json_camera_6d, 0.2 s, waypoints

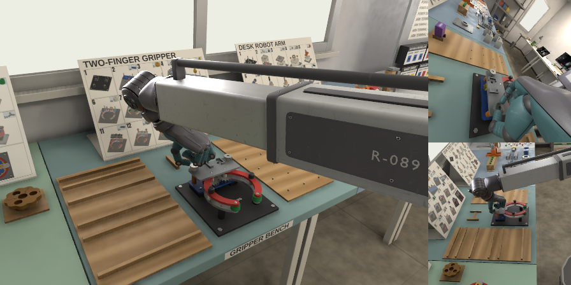R -51 62 805, -4 87 48, 100 5 0, 0, tips 18 32 105, 18 63 104, 7 32 70, -8 28 65, -17 31 57. Base. Camera 510, 5 -88 -48
{"arm": {"position": [-0.051, 0.062, 0.805], "rotation": [0.023, -0.484, 0.875, 0.999, 0.048, 0.001], "gripper": 0.000, "thumb": [0.018, 0.032, 0.105], "index": [0.018, 0.063, 0.104], "middle": [0.007, 0.032, 0.070], "ring": [-0.008, 0.028, 0.065], "little": [-0.017, 0.031, 0.057]}, "base": [0.000, 0.000, 0.000]}

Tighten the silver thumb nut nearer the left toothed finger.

{"arm": {"position": [-0.051, 0.063, 0.805], "rotation": [0.022, -0.483, 0.875, 0.999, 0.048, 0.001], "gripper": 0.003, "thumb": [0.018, 0.030, 0.105], "index": [0.018, 0.065, 0.105], "middle": [0.007, 0.032, 0.070], "ring": [-0.007, 0.029, 0.064], "little": [-0.017, 0.031, 0.057]}, "base": [0.000, 0.000, 0.000]}
